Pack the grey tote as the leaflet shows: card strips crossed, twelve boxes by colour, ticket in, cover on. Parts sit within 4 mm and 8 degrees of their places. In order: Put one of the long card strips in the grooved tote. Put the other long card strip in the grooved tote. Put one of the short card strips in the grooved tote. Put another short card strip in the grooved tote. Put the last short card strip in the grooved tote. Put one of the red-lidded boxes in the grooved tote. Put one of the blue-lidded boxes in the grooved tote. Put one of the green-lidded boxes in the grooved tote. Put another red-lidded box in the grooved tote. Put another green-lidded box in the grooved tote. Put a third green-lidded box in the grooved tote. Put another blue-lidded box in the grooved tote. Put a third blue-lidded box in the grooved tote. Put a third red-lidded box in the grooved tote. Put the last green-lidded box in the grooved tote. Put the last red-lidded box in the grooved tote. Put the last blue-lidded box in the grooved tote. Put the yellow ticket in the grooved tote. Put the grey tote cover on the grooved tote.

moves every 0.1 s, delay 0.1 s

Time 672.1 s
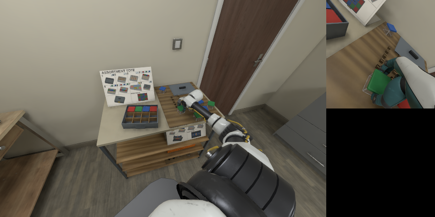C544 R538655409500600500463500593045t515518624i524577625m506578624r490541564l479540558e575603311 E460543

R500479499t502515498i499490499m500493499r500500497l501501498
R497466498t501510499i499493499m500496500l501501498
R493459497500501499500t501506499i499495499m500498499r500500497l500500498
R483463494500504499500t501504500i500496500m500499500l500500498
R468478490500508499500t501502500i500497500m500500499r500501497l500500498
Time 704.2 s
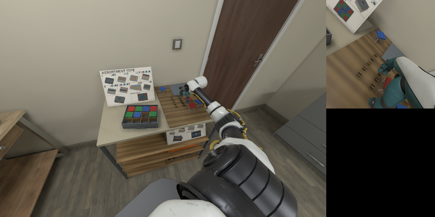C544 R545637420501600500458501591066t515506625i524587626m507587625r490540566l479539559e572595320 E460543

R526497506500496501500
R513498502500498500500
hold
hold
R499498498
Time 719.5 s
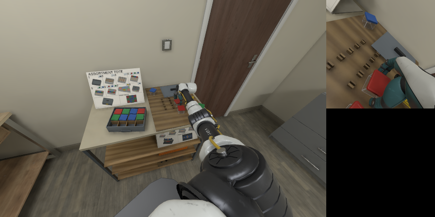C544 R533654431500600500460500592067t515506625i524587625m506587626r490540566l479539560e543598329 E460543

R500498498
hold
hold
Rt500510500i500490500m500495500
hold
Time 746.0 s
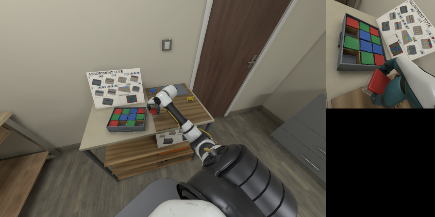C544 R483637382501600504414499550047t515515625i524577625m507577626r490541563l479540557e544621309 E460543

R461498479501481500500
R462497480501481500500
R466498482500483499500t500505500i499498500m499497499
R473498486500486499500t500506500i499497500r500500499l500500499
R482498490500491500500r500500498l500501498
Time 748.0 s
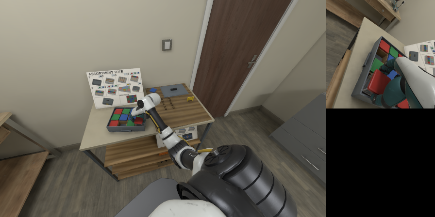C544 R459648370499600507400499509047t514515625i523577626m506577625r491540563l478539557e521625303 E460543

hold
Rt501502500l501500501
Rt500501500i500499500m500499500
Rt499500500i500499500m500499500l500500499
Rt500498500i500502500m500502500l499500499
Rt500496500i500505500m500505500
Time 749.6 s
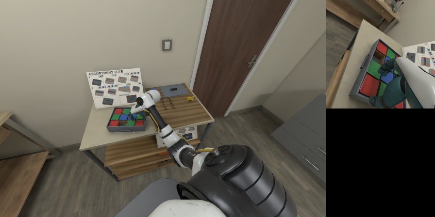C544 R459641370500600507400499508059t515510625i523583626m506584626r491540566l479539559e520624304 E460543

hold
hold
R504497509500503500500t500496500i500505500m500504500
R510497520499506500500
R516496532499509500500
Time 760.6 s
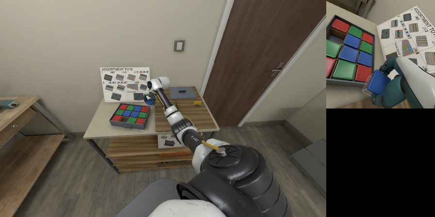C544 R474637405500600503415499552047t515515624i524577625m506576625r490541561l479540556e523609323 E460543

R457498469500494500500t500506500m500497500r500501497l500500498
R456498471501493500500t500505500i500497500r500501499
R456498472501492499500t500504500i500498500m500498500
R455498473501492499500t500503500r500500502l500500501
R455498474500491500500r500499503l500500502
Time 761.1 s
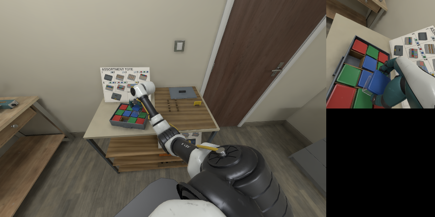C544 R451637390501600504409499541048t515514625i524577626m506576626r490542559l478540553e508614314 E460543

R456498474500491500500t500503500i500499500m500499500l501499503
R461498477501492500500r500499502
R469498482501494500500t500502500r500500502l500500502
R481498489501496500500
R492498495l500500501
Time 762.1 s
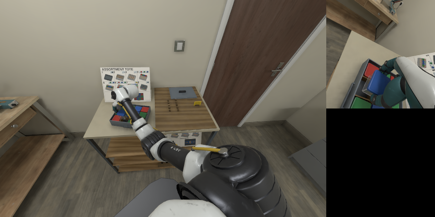C544 R430637379501600505404499528048t515514625i524577626m506577626r490541564l479539558e491611306 E460543

R499513501495501501500t501503500
R500517500
R500517499
R500515498501500500500
R500511497503500499500
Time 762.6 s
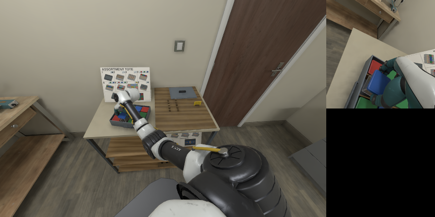C544 R430646380500600500404500529048t516514625i524577626m506577626r490541564l479539558e492611307 E460543

R500509496505500498500
R500504496505500498500
Rt499502499
hold
Rt500502500
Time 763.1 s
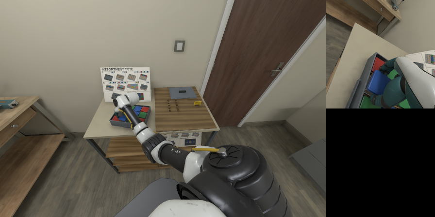C544 R430649379502600506404501529048t515514624i524577626m506577626r490541564l479539558e492613304 E460543

Rt500503500
R500498499
hold
Rt500501500i500499500m500499500
Rt500499500i500501500m500501500
Rt500496500i500504500m500503500
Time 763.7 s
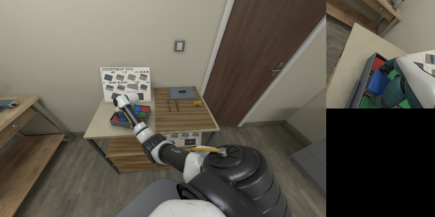C544 R430649379502600506404501529049t515514624i524577626m506577626r490541564l479539558e492613304 E460543

Rt500494500i500506500m500506500
hold
Rt500498500i500503500m500504500
Rt500501500r500500501l500500501
R500497499t500502500
R500491499r500500502l500500501
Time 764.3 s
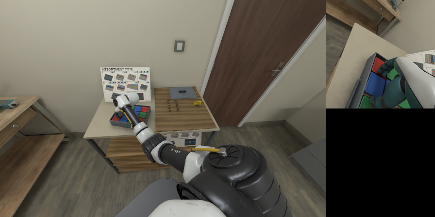C544 R430649379503600506404501529060t515508624i524583626m506584626r490541564l479539558e492613304 E460543

R500482499m500500499
R500477498l501500501
R500478498
R500485498
hold
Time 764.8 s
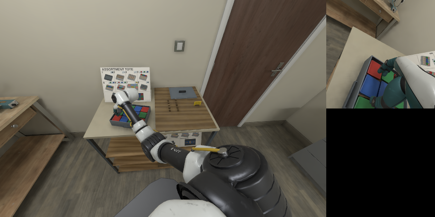C544 R430642379502600506404501529059t515510624i524584626m506584625r490541566l479539559e491612305 E460543

hold
hold
hold
R512497503500503500500t500506500i500495499m500494500
R526497508500506500500t500512500i500489499m500488500
R541498513500509501500t500512500i500488500m500488500
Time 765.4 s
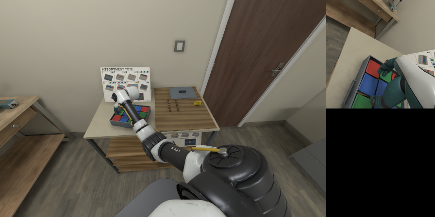C544 R434640380503600506405501532053t515513624i524580625m506580625r490541566l479539559e493612306 E460543

R549498515500511501500t500511500i500488500m500489500
R552497517500513501500t500510500i500489500m500490500
R553497517500513501500t500508500i500495500m500496500
R553497517500513501500t500504500i500496500m500496500
R552496517500512501500t500502499i499498500m500498500
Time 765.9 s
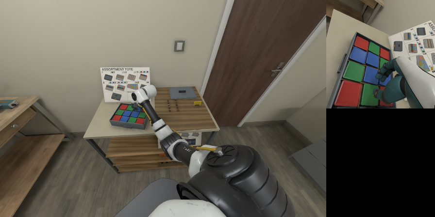C544 R459640389502600505414499551021t515529625i524564625m506565625r490541566l479539559e511619309 E460543

R552496517500512501500t501510497i499493498m500494498r500500498l500500498
R553497517501513500500t500504499i500498499m500498499r500499500l500499500
R553497517501513501500t501509498i499496499m500496499r500500498l500500498
R553497517500512501500t500498501i500502501m500501501r500500501l500500501
R553496517500512501500t499494501i500503501m500502501
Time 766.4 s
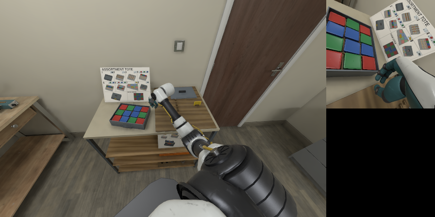C544 R487639399501600506428497569007t516538622i523559624m506560624r490540565l479539558e537618313 E460543

R552496517501513501500t499493502m500503501
R552497516501513501500
R552497516500513500500
R553496517500513500500
R552496517501512501500
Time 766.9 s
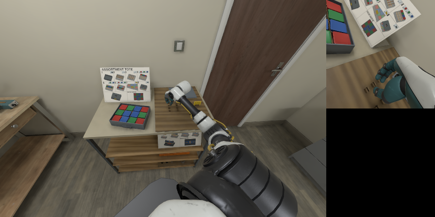C544 R515638409501600505446496584017t515531624i523562625m506563625r490540566l479539559e561609315 E460543

R553497517501512501500
R553497517500513501500
R553496517500513501500
R552497517501512501500
R552497517501512500500
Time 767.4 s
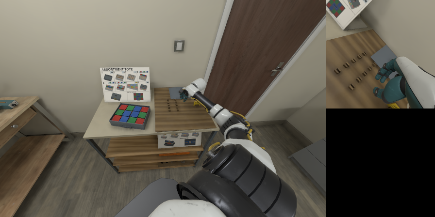C544 R543637418500600506467495594017t515531624i523562625m506563625r490540566l479539559e576596316 E460543

R553497517500513500500
R552496517501513501500
R550496516501512501500
R541497512501510500500
R529497508500508500500
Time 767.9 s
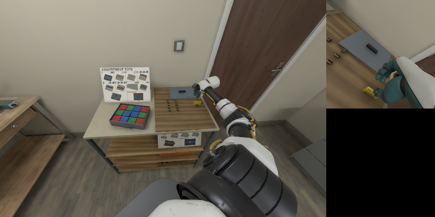C544 R571636428499600507489493599017t515531624i523562625m506563625r490540566l479539559e578589319 E460543

R515498503
R504498500
hold
hold
R487498495500501499500t500494500i500506500m500506500
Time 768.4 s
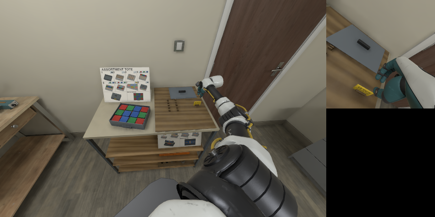C544 R577636430499600506494494600017t515531624i523562625m506563625r490540566l479539559e574589322 E460543

R474498491500502500500t500482500i500518500m500518500
R461498488500502500500t500476500i500524500m500524500
R453498486500503500500
R447499486499503500500m500508500
R446499486499503500500
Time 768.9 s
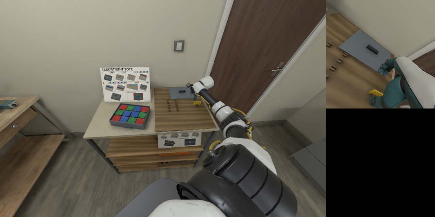C544 R559636425500600506498494600065t515507625i523587625m507587625r490540566l479539559e575593318 E460543

R446499486499503500500
R446500486499503500500
R447499486499502500500
R447499486500502500500
R447499486500503500500
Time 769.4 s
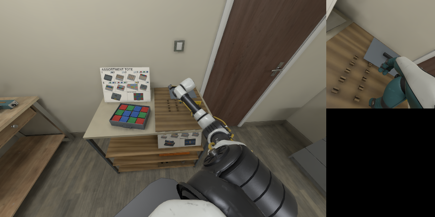C544 R531636418500600505503495600068t515505624i523588625m507588625r490540566l479539559e560607318 E460543

R447499486499503500500
R446499486499503500500
R447499486499503500500
R448499486499503500500
R448499486499503500500
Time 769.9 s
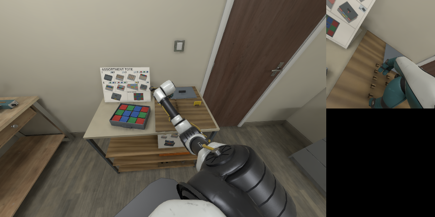C544 R503637412500600504509496600068t515505624i523588625m507588625r490540566l479539559e534616316 E460543

R448499486500503500500
R447499485500503500500
R447499485499503500500
R447499486499502500500
R447499486500502500500
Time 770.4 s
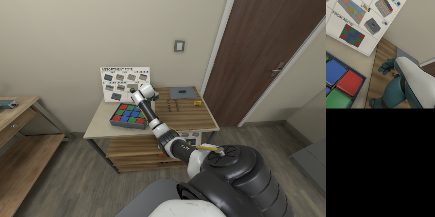C544 R476637405501600502514498599068t515505624i523588625m507588625r490540566l479539559e508616311 E460543

R448499486500503500500
R448499486500503500500
R447498486500503500500
R448499485499503501500
R450499486499503501500
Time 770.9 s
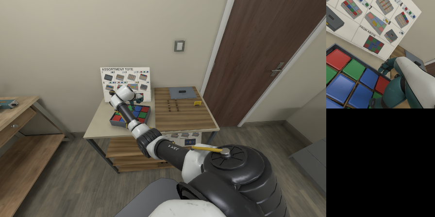C544 R448638398501600501520499598068t515505624i523588625m507588625r490540566l479539559e487607307 E460543

R460498489500502500500
R470498491500501500500
R484498494
R495498497
hold
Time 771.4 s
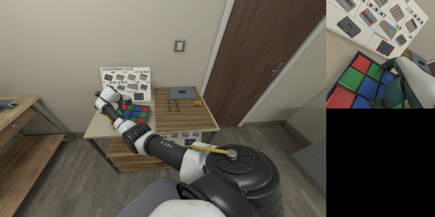C544 R432638394501600500522500598068t515505624i523588625m507588625r490540566l479539559e476596306 E460543

hold
hold
hold
R500499499
hold
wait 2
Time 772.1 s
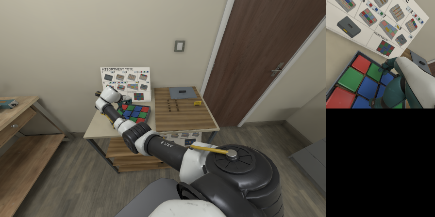C544 R432638394500600500522500598068t515505624i523588625m507588625r490540566l479539559e476596307 E460543

R501504501503498500500
R501510504505496499500
R502518505505496499500
R501520504504496500500
R501518501
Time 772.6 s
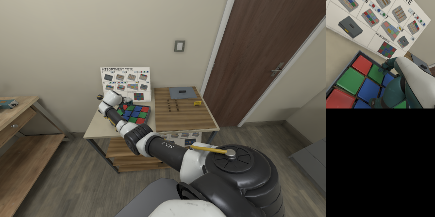C544 R432644397501600506517494598068t515505624i523588625m507588625r490540566l479539559e477598306 E460543

R500511500
R500507499
R500504499
R501501499
R501501499
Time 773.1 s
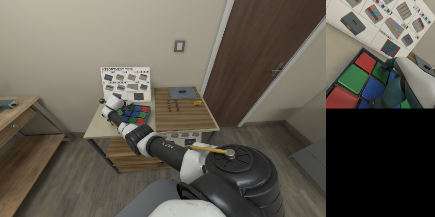C544 R432649398501600507516493598068t514505624i523588625m507588625r490540566l479539559e478599306 E460543

R501501500t501501500
R501501500
R502501500
hold
Rt500502500
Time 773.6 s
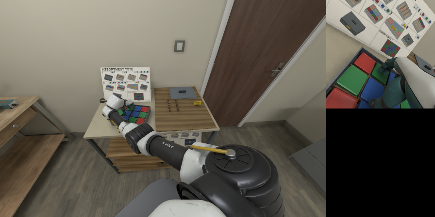C544 R433649398500600507516493599069t515504624i523588625m507588625r490540566l479539559e478598307 E460543

Rt500503500
R501499498
R501495498t500503500
R501485498
R500473498
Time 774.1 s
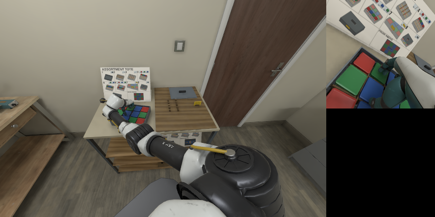C544 R433649398501600507516493599066t515507624i523588625m507588625r490540566l479539559e479598307 E460543

R500468498t500499500
R500470498
R500481499
R499491499
hold
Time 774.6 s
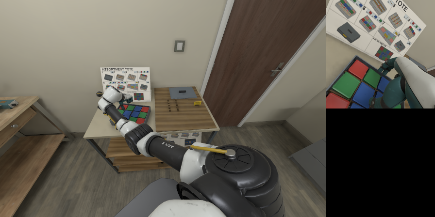C544 R433637398501600507516493598067t515506624i523588625m507588625r490540566l479539559e478598307 E460543

hold
R504502493500500496500
R509505486499500493500
R512509482499500491500
R513511481499500490500
